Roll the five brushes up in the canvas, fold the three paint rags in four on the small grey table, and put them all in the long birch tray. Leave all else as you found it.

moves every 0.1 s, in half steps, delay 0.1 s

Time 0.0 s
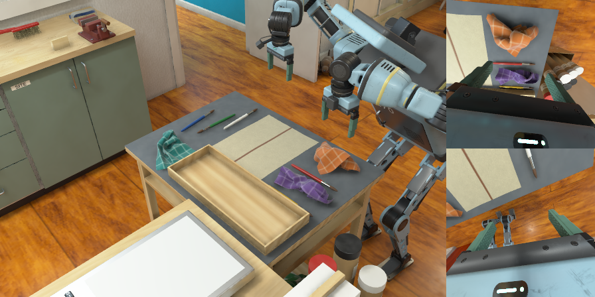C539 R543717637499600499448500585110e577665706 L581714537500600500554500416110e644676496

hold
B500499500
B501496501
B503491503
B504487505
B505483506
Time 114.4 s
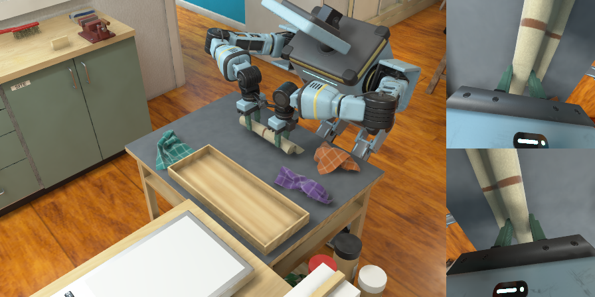C539 R514752598505600495425501434034e481696672 L539753569496600505575500566031e607693528

R471468473 L470468476
R470470472 L469470474
R470474472 L467472475
R468478472e508488488 L467478475
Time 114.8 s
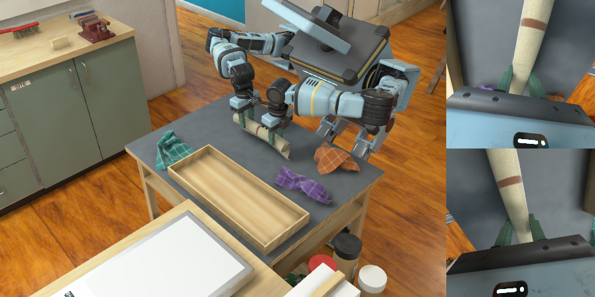C539 R508746593505600496425501434034e482694669 L533746564496600505575500566031e605691529

R468486471 L466486473
R467490469 L464490472
R464494468 L461494471
R464494468 L461494471
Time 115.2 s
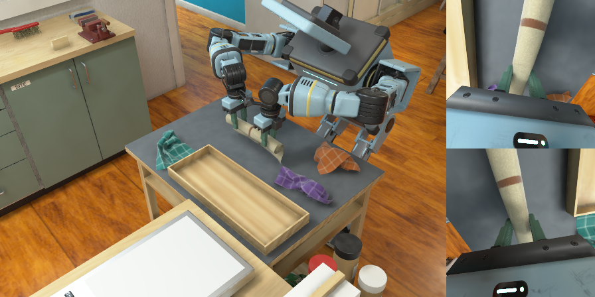C539 R501743586505600496425501434034e484693666 L526743558496600505575500566031e602691531

R464496468 L461496471
R464496468 L461494471
R466496467 L464496472e477502517
R468498471 L465498476e478498519
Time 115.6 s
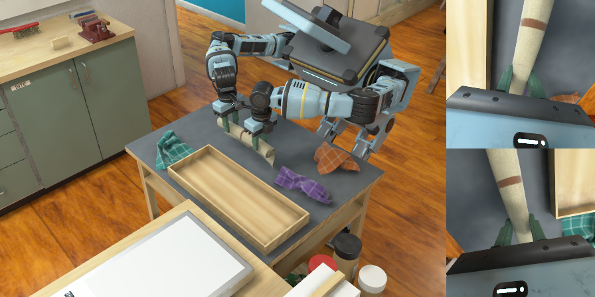C539 R493741580505600496425501434034e486694660 L518742551496600505575500566031e596692534

R471502473 L468502477
R474506474 L469506479
R474508474 L471508478
R474508474e516500476 L472508480
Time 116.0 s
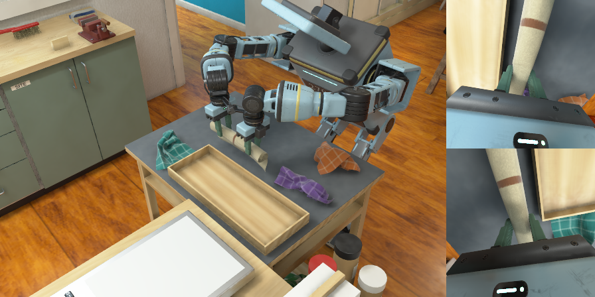C539 R487742574505600496425501434034e489696654 L512742545496600505575500566031e591693538

R476508475e516502471 L474508481
R480508478 L478508484
R483508481 L481508486
R487506486 L485506491
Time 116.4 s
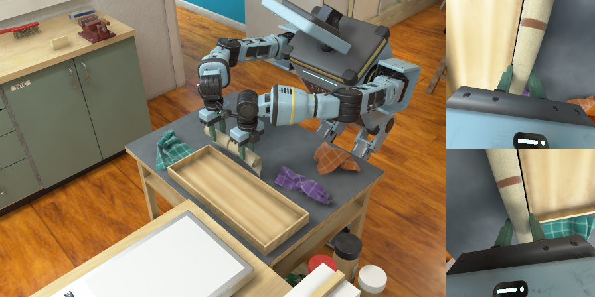C539 R482743570505600496425501434034e492697649 L507744541496600505575500566031e586695542

hold
hold
hold
hold
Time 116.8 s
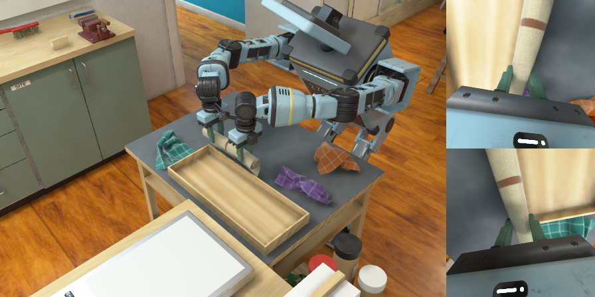C539 R481744569505600496425501434034e493698647 L506744540496600505575500566031e584696543

R501500497498500501500
hold
hold
hold
